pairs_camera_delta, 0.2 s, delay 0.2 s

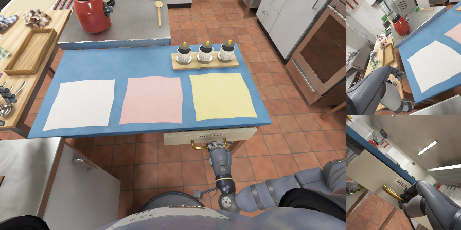R 158 135 695, -5 -30 95, -5 -95 -31, 0, tips 16 44 123, 23 52 125, 6 46 124, -10 41 56, -22 41 51. L -501 -14 489, 0 53 85, 17 83 -52, 66, tips 15 -6 125, 23 -87 125, 6 -88 126, -10 -40 66, -22 -39 60. Base. Head -5 58. Camera 1429, 0 -53 -85

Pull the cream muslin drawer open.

R: position x=+2 y=+38 z=-29 rotation rx=+0.3 ry=-0.1 rz=+0.0 grip=+1 thumb thumb_x=+3 thumb_y=+31 thumb_z=-18 index index_x=-4 index_y=-18 index_z=-9 middle middle_x=-1 middle_y=-14 middle_z=-9 ring ring_x=-1 ring_y=+1 ring_z=-1 little little_x=+0 little_y=+0 little_z=+0 | L: position x=-1 y=+2 z=-2 rotation rx=+0.2 ry=+0.0 rz=+0.0 grip=+1 thumb thumb_x=+0 thumb_y=+0 thumb_z=+0 index index_x=+0 index_y=-1 index_z=+0 middle middle_x=+0 middle_y=+0 middle_z=+0 ring ring_x=+0 ring_y=+0 ring_z=+0 little little_x=+1 little_y=+0 little_z=-1 | base forward=+0 left=+0 turn_left=+0.0
